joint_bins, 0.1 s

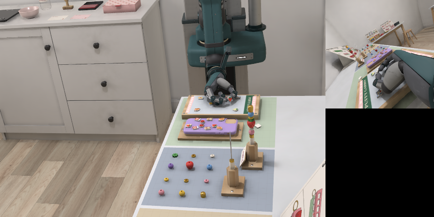R joints -3 31 144 -71 80, 563 60 32, 72 63 -29, 65 -76 0, 3, tips 17 34 106, 18 58 108, 7 44 67. Torso joints 472. Camera 1908 85 733, -87 -16 -46, -11 99 -12

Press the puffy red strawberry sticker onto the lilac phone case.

128 128 128 128 128 3 128 128 128 128 128 128 128 128 128 128
